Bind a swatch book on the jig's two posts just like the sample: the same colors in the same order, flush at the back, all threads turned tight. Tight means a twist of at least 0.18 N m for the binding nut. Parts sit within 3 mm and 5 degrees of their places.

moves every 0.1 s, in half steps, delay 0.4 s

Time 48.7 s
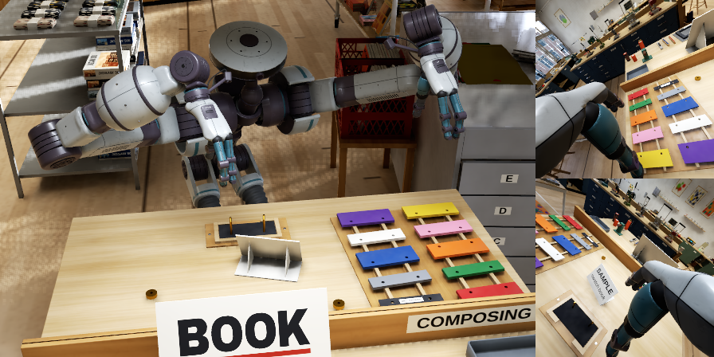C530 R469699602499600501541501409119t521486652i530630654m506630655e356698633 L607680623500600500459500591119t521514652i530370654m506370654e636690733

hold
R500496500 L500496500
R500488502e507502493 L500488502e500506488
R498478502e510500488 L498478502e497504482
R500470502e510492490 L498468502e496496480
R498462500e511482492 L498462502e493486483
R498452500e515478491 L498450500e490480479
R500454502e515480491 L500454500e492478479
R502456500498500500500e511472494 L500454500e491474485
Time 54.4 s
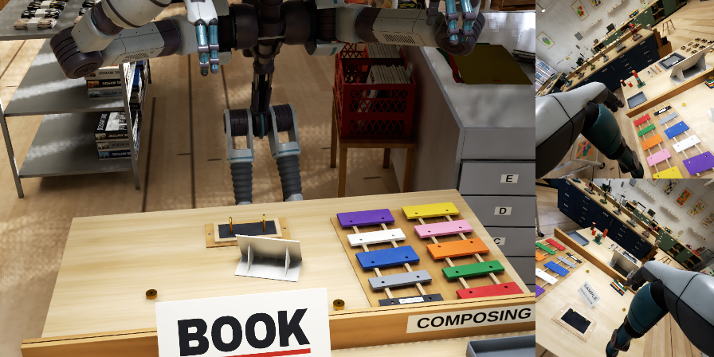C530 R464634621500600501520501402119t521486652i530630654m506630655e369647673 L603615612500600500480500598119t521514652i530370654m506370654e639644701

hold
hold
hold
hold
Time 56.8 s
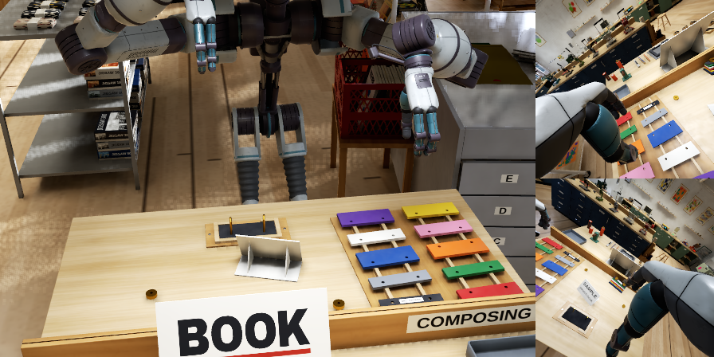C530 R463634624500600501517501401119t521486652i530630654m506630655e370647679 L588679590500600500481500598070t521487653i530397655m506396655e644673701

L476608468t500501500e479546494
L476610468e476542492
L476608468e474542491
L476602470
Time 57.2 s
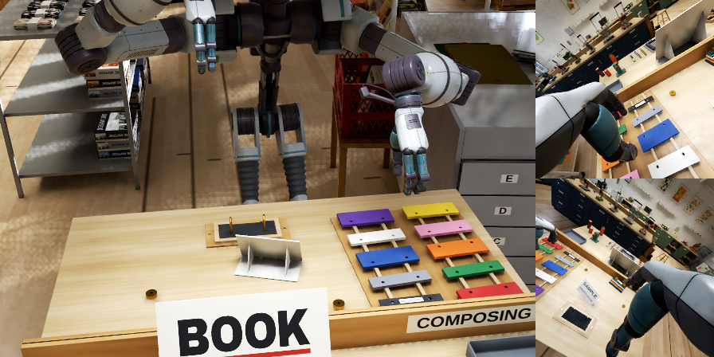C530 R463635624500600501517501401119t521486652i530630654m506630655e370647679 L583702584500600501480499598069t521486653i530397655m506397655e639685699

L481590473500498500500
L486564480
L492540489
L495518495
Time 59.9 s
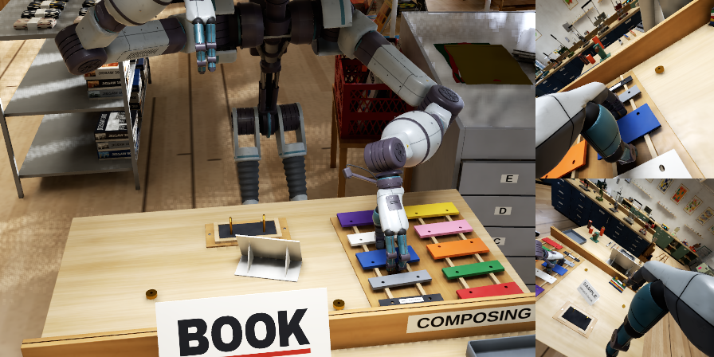C530 R463634624500600501517501401119t521486652i530630654m506630655e370647679 L575750575500600500479500598070t521487653i530397655m506397655e630705700

Lt500501500i500506500m499500500
Lt500499500i500501500m500501500
Lt500494499i500503499m500502499
Lt501487499i500506499m500504499
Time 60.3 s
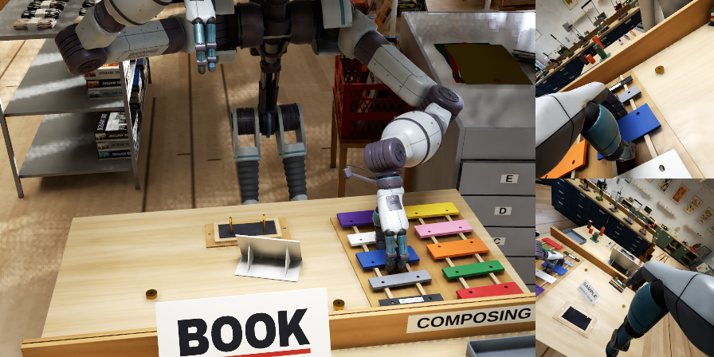C530 R463634624500600501517501401119t521486652i530630654m506630655e370647679 L575750575500600500479500598059t522482653i530402655m506403655e630705700

L500498500t501485498i500509499m500505499
L500488500
L500470500t500485498i500510499m500506499
L494442501
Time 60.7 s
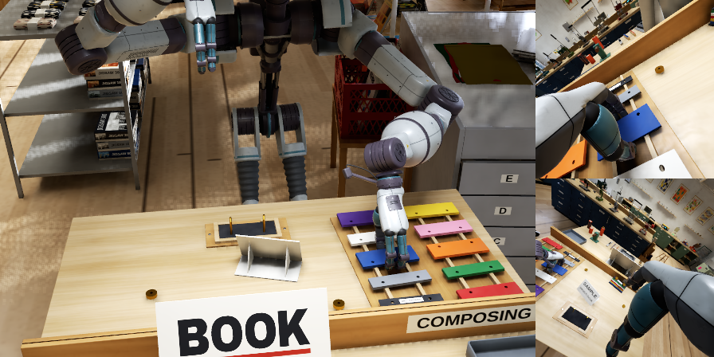C530 R463634624500600501517501401119t521486652i530630654m506630655e370647679 L575750575500600500479500598057t522482653i530405655m506404654e630705700

L487418505
L466406512t501486498e498460478
L445410522502502498500e493462475
L421428533e483474473
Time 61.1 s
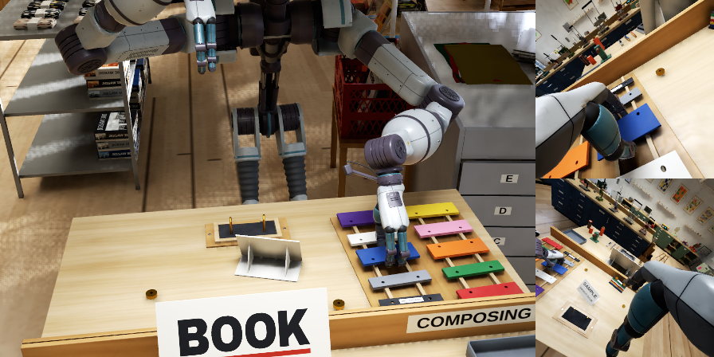C530 R463634624500600501517501401119t521486652i530630654m506630655e370647679 L575746575500600500479500598055t522480653i530405655m506405655e630704699

L405446538502504500500e473486473
L396464540e466494472
L394474540500504500500e462498470
L392490542e458506471
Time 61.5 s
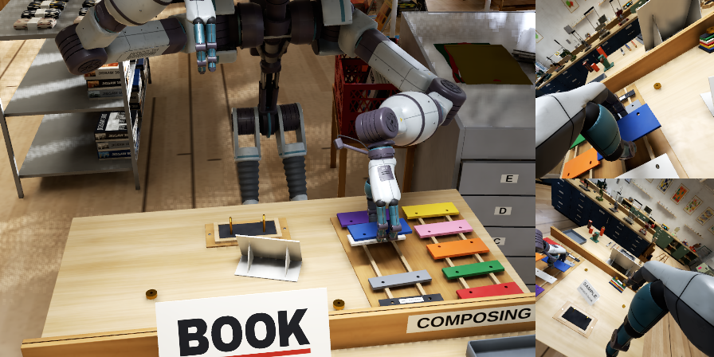C530 R463634624500600501517501401119t521486652i530630654m506630655e370647679 L567728579500600500480500598055t521480653i530405655m506405655e630698696

L392494542500504500500e452508472
L392498542e448510471
L390498545502504500500e444508470
L390502545502504500500e441508468
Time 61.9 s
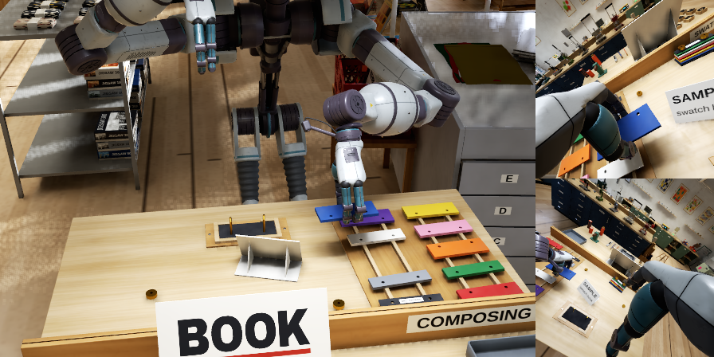C530 R463635624500600501517501401119t521486652i530630654m506630655e370647679 L546721587500600499482501598055t521481653i530405655m506405655e624696690

L390500543e437508469
L392500542500504502500e433508470
L390498543e430506472
L392506542502504500500e426508475
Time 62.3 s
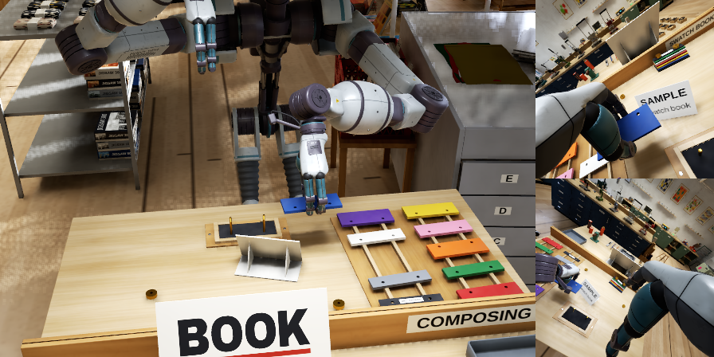C530 R463634624500600501517501401119t521486652i530630654m506630655e370647679 L524721596500600500484500599055t521481653i530405655m506405655e614698684

L396516542e427512477
L415536534500502500500
L437552524
L464552513
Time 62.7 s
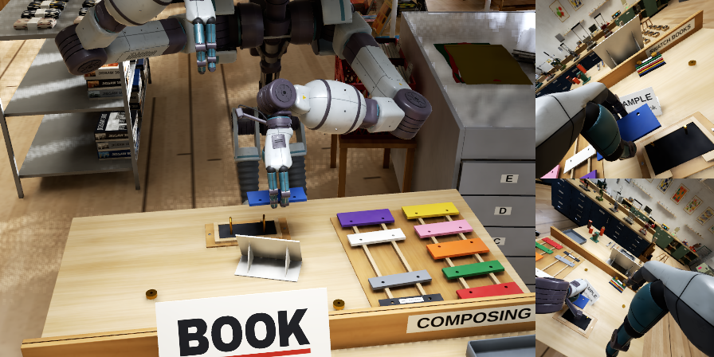C530 R463634624500600501517501401119t521486652i530630654m506630655e370647679 L502721604500600500486500599055t521481653i530405655m506405655e601699678

L483538507
L496520503
hold
hold
